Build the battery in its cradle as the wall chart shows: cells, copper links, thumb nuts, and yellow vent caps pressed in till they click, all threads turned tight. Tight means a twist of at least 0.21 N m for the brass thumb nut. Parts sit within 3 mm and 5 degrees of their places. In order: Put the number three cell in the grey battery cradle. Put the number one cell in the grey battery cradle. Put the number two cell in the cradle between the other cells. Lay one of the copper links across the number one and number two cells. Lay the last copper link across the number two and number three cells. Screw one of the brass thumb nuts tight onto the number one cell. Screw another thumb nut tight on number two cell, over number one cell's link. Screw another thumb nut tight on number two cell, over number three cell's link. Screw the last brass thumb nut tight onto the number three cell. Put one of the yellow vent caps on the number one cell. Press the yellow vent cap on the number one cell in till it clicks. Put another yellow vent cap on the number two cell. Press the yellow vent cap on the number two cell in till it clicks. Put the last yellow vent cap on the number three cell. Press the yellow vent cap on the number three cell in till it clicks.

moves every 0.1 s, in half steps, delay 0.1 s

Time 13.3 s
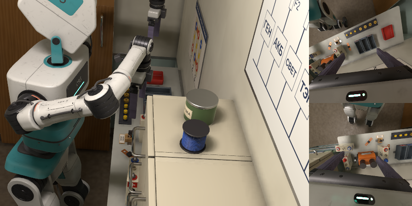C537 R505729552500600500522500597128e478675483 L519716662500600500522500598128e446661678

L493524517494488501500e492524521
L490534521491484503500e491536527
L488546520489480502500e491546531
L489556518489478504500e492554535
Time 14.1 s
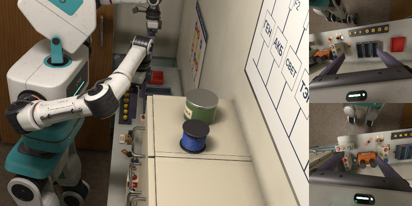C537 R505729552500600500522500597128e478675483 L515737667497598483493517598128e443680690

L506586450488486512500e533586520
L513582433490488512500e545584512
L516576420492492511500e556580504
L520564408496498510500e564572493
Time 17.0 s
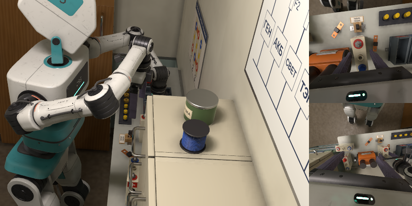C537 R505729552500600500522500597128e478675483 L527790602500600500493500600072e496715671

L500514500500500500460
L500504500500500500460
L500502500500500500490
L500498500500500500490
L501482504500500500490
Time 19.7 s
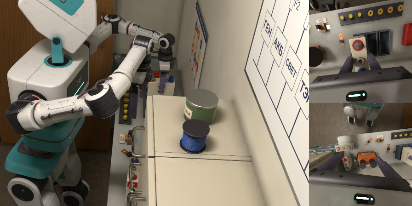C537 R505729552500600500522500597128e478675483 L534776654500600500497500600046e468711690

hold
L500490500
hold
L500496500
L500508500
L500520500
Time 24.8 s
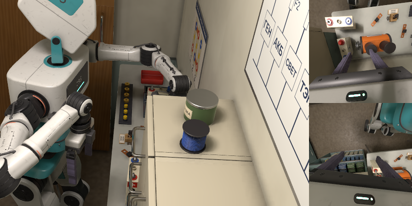C537 R461746482500600500522500597128e418700424 L541760538499600500493500600072e515704607

L510528417
L508528444498500498500
L505524470
L504516489
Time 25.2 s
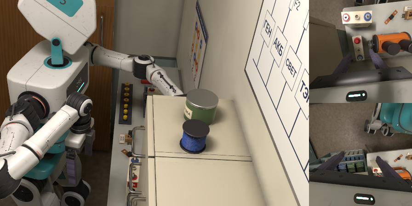C537 R461746482500600500522500597128e419700425 L542766519499600501492499600072e509705586

L503506496
hold
hold
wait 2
L502500502
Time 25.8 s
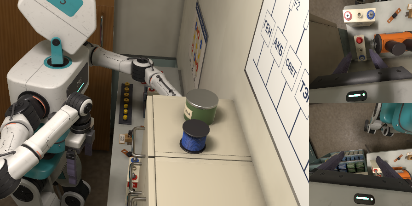C537 R461746482500600500522500597128e419700424 L542768517500600500492500600072e508707584

hold
L502502502
hold
L500500500
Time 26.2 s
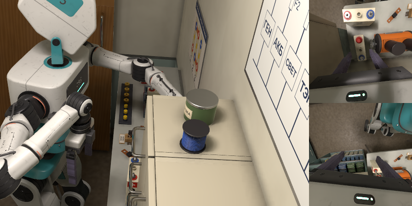C537 R461746482500600500522500597128e419700424 L543768518500600500492500600072e508707584

hold
L498512500
L496536499
L496560499
L498574500
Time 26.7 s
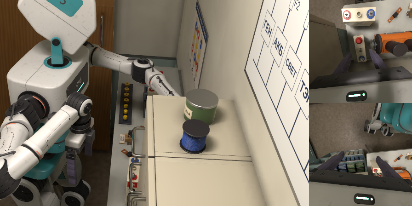C537 R461746482500600500522500597128e419700424 L542772518500600500493500600072e508709585

L498574500
L500566500
L500554500
L500538500
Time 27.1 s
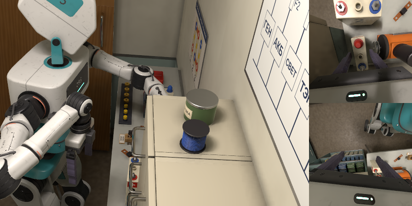C537 R461746482500600500522500597128e419700424 L542788518500600500492500600072e508717585

L500522500500500500460
L500508500500500500460
L500502500500500500460
hold
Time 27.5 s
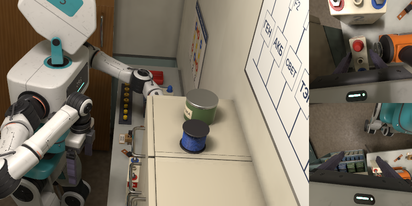C537 R461746482500600500522500597128e419700424 L542793518500600500492500600072e508720584

L500500500500500500460
L500500500500500500460
L500500500500500500490
L500500500500500500490
L500482500500500500490
L500452502e507466507
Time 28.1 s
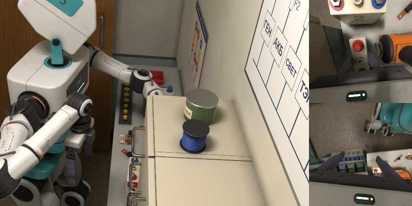C537 R461746482500600500522500597128e419700424 L542794518500600500492500600046e508720584

L501410506
L502370514
L500360526
L503368541
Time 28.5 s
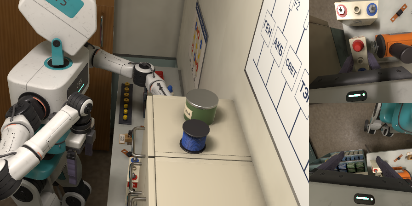C537 R461746482500600500522500597128e419701425 L542778520499600500492500600046e510712587

L503380553
L503384563e510444559
L501390575e509446568
L504398586e505452576
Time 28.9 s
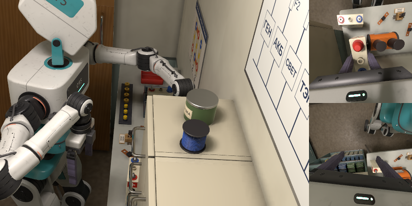C537 R462746482500600500522500597128e419701425 L543752531500600500492500600046e512699598

L504412596e498444585
L504424604500498500500e490440596
L505434612e481442600
L504446618e476456601
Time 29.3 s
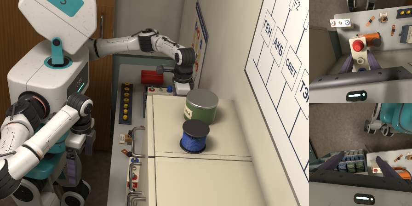C537 R461746482500600500522500597128e418700424 L544734552500600500492500600046e512688617

L505458623e470466602
L505468625502498500500e469480596
L505476625e468494594
L505484625e462498591
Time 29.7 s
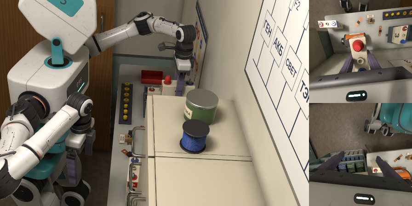C537 R461746482500600500522500597128e418700424 L545726579500600500491500600046e507681640

L507490625e455498586
L505494625500500500500e456508580
L503500624e459522574
L501506624e460528568
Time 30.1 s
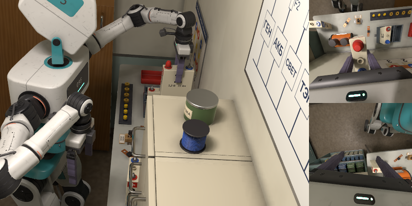C537 R461746482500600500522500597128e418701424 L546726607500600500491500600046e498682659

L499514622e457530564
L496520619502502500500e455534559
L490528616e454538555
L487536613500502500500e450540552
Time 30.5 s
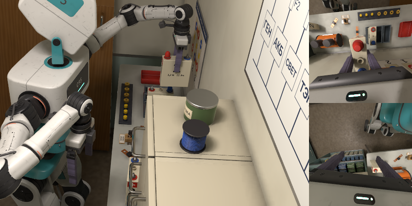C537 R461746483500600500522500597128e418700424 L546731634500600500492500600046e488690674

L483544611500504500500e447540548
L480550606e448542542
L476556601502502500500e447544538
L473560597e448540532
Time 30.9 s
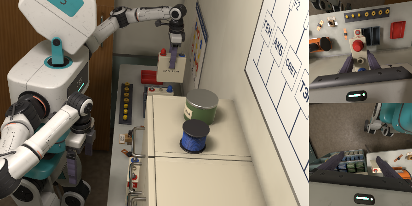C537 R461746483500600500522500597128e418701424 L542742659500600500494500600046e476700685

L472566593500504502500
L471572586
L473574575502502500500
L478570555
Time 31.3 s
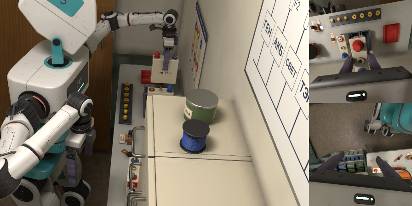C537 R461746483500600500522500597128e418701424 L537759681500600499497501600046e464709692

L486556532
L494538513500500500500
L498518502
hold
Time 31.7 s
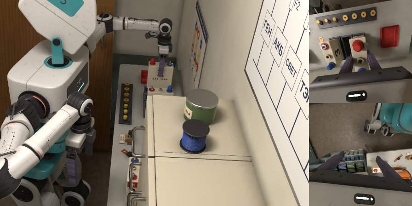C537 R461746483500600500522500597128e419700424 L533775689500600500497500600046e458712694

hold
hold
hold
L498490498
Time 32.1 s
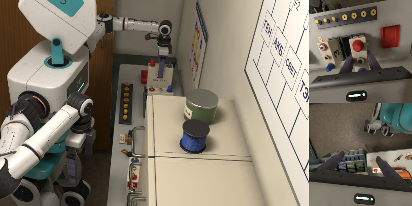C537 R461746483500600500522500597128e419700424 L533776689500600500497500600046e458712694

L499488496
L499488496
L499488496
hold
hold
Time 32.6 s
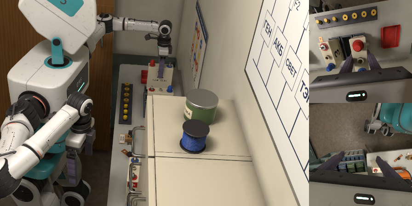C537 R461746483500600500522500597128e419700424 L533775689500600500497500600046e458712694

L498502500
L498516502
L496524501
L498524500
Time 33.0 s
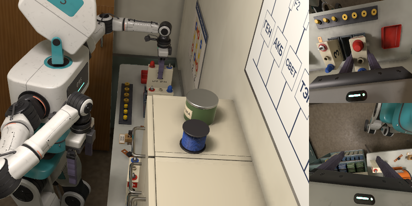C537 R461746483500600500522500597128e419700424 L533778689500600500497500600046e458712694

L498532498
L500536498
L498528500
L498516500
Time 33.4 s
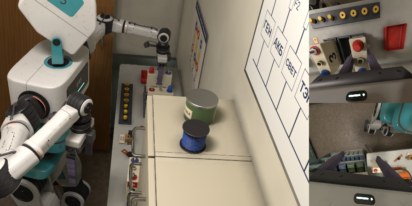C537 R461746483500600500522500597128e419700424 L533787689500600500497500600046e458713694

L498502498
hold
hold
hold
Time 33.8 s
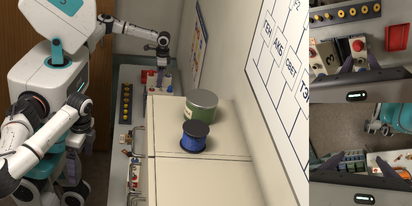C537 R461746483500600500522500597128e419700424 L533791689500600500497500600046e459713694

L500500500500500500510
L500500500500500500507
hold
hold
L498486500
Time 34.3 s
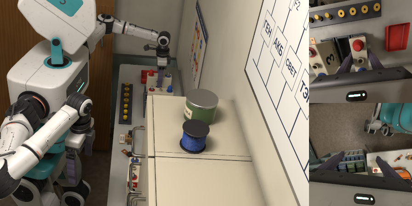C537 R461746482500600500522500597128e419700424 L533790689500600500497500600056e459713693

L498458500
L498432500
L500412500
L499412496500502500500
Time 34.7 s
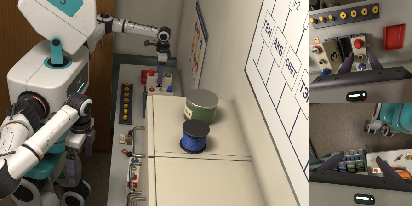C537 R461746482500600500522500597128e419700424 L533782689500600500497500600053e458712694

L498430489500504500500
L494450464500510500519
L488464427500522502500
L483476400502530502500
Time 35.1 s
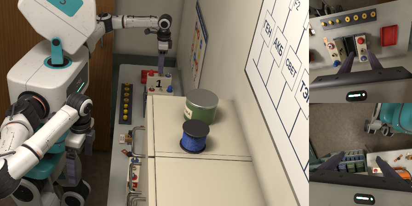C537 R461746482500600500522500597128e419700424 L532766685501600500501500600053e458711694

L481486387500532500500
L481492383500534500500
L482496381500534502500
Re500500502 L482498379498532502500e541478485
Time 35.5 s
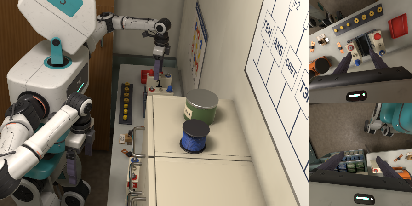C537 R461746482500600500522500597128e419700424 L528762661501600501525499597072e462710693

L482500379498532502500e546474481
L482498381498532502500e555470473
L480502381498532502500e561468466
L482502379498532500500
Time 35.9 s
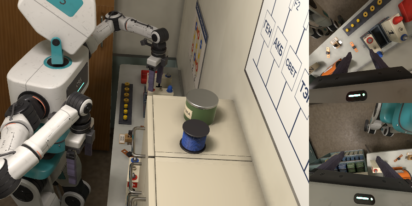C537 R461746482500600500522500597128e419700425 L524761635500600501549499587072e473705688

L482502379498532500500
L482502379498532502500
L484504380498532502500e571466429
L484504382498532500500
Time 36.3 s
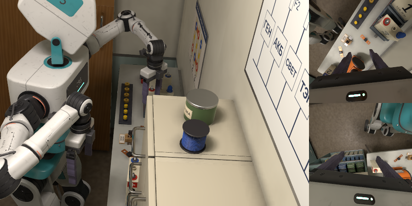C537 R461746482500600500522500597128e419700425 L520762608500600501569499573072e489698676

L482502381498532500500
L482504379498532502500
L482504379498532502500
L482504381498532500500e543488394
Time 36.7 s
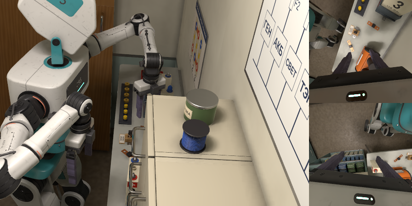C537 R461746482500600500522500597128e419700425 L516763582500600501585499553072e504692655

L482504381496532499500e533490392
L482504381498532500500e525496389
L484506382498532500500e516500385
L484506382498532500500e506504383
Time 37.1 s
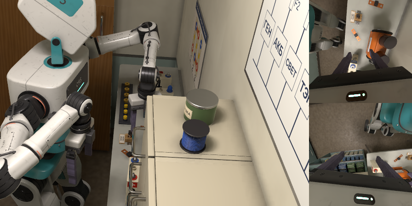C537 R461746482500600500522500597128e419700425 L512764555500600501595500531072e512690630

L482504381498532500500e497508386
L484506392498530500500
L488508407498524498500
L492512430496518497500
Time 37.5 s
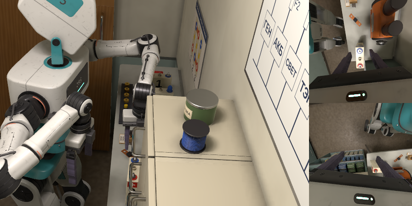C537 R461746482500600500522500597128e419700425 L508765530499600501600501507072e512692604

L498514455496512499500
L500512478498506500500
L501506492
hold
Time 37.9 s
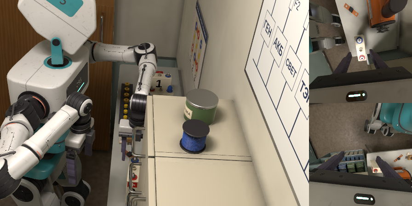C537 R461746482500600500522500597128e419700425 L506768518499600500600501497072e510695593

hold
hold
hold
hold
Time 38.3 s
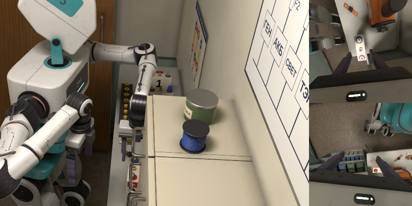C537 R461746482500600500522500597128e419700425 L506768518500600500600500497072e510695593

L502502502
hold
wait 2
L500526502
L500552502e504522499
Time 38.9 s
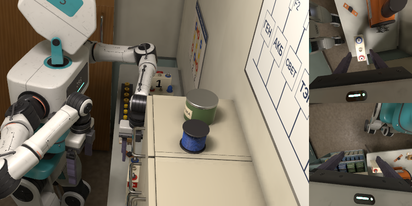C537 R461746482500600500522500597128e419700424 L507768519500600500600500497072e510696593

L500568502e505530497
L500574502e505536497
L500572502e503532496
L500562500
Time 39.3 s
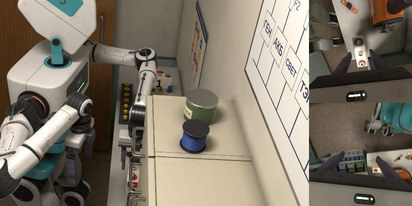C537 R461746482500600500522500597128e419700424 L507782519500600500600500497072e511702593

L500546498
L498530500500500500460
L500514500500500500460
L500504500500500500460
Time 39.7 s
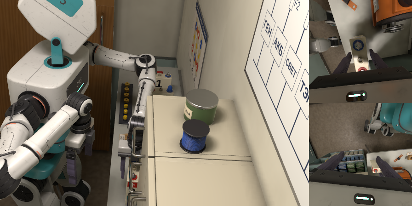C537 R461746482500600500522500597128e419700424 L506793519500600500600500497072e511707592

hold
L500500500500500500460
L500500500500500500460
L500494500500500500490
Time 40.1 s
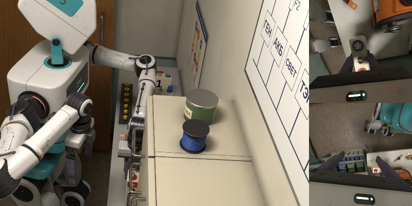C537 R461746482500600500522500597128e419700424 L507794519500600500600500497046e511708592

L499468504500500500490
L502436513500498500490
L506404534498490500500
L508384558498482500500e510432571
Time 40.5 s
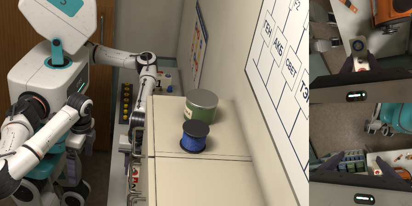C537 R461746482500600500522500597128e419700424 L507786521499600500600501499046e512705594

L511388579500476500500e506430582
L511402589500474500500e503444592
L514414598500472500500e497456599
L517418600500470500500e489458602
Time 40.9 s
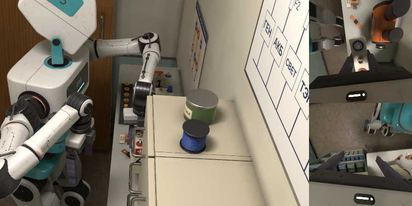C537 R461746482500600500522500597128e418700424 L509765539500600499599500517046e513692612

L519422603500468500500e480462602
L519424605500468498500e475470601
L520428607502468498500e469476600
L524432608502466500500e463482597
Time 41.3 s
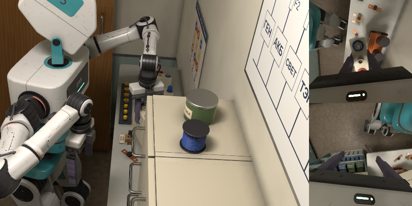C537 R461746482500600500522500597128e418700424 L513749562500600500592500540046e510685635

L528436606500466500500e457490594
L530440609500466500500e455496588
L534444609500464500500e454502579
L538446610500464500500e453506571
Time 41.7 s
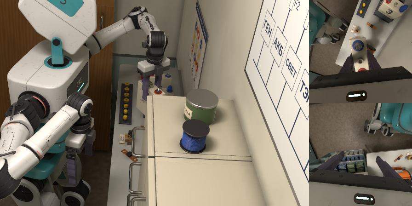C537 R461746482500600500522500597128e418700424 L519738586500600500579500562046e501683655

L540452610500464500500e455510563
L542456611500464498500e458512554
L546462611502464498500e464512545
L547468614502462500500e467514539
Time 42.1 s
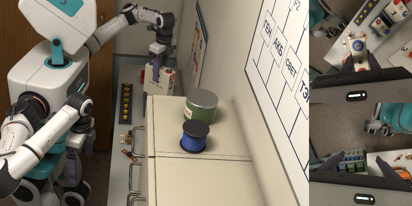C537 R461746482500600500522500597128e418701424 L528729611500600500559500581046e491686670

L545476613500462500500e470516533
L541486615500462498500e470518531
L535500618500462498500e470524531
L524514618502462500500e466526533
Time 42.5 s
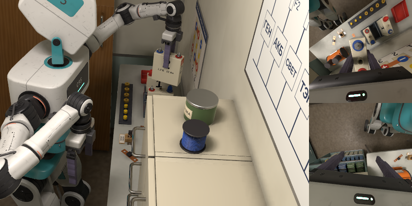C537 R461746483500600500522500597128e418700424 L538727636500600499533501594046e484690677

L507536613502466500500e459532536
L492554604502468500500e453544539
L483572588500474500500e445550539
L478588571500480500500
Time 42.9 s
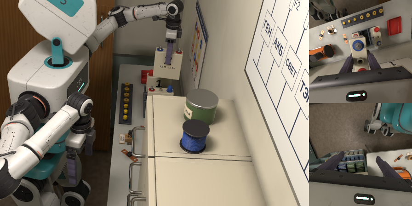C537 R461746483500600500522500597128e418701424 L538738660500600500508500600046e475698686

L479600551502486500500
L482604535502490500500
L489594518500494500500
L492578509
